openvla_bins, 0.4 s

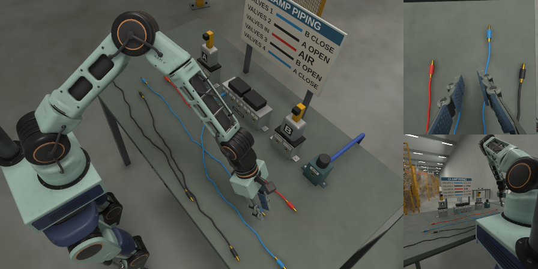R 183 228 947, 34 73 59, -58 66 -48, 30. Base. Camera 1008, 0 -59 -81

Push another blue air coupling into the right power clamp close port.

149 193 107 128 154 163 55 128 128 128
